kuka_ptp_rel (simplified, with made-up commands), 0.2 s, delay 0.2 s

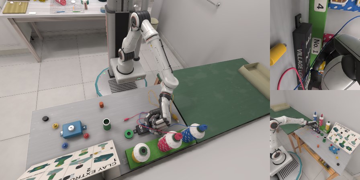R joints -12 14 108 -105 54 34, 718 -88 36, 17 -84 -51, 99 13 10, 0, tips 23 52 155, 26 77 158, 9 63 91, -14 61 81, -31 59 74. Torso joints 154. Base. Camera 860 -307 698, -50 30 -81, 34 93 13

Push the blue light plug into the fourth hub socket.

PTP_REL {A1 0.09, A2 0.30, A3 0.09, A4 -0.39, A5 -0.08, A6 0.56}
SET_thumb({thumb_x 0.4, thumb_y 4.2, thumb_z -2.6})
SET_index({index_x 1.2, index_y -3.7, index_z -2.9})
SET_middle({middle_x 0.0, middle_y 0.1, middle_z -0.9})
SET_little({little_x -0.5, little_y -0.1, little_z -1.0})
